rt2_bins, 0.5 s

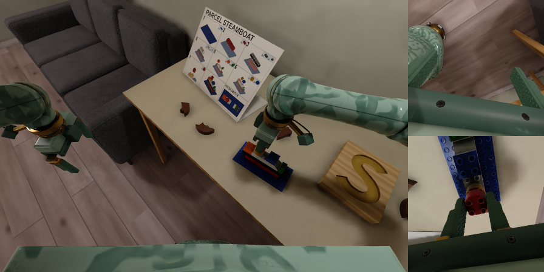R 421 -183 109, 0 0 -100, -78 62 0, 30. L 396 374 112, 1 1 -100, 100 1 1, 110. Base. Head 0 56. Camera 138 0 580, 56 0 -83, 0 -100 0

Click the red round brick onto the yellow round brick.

0 128 128 122 128 128 128 255 128 128 128 128 128 128 0 128 128 128 128 128
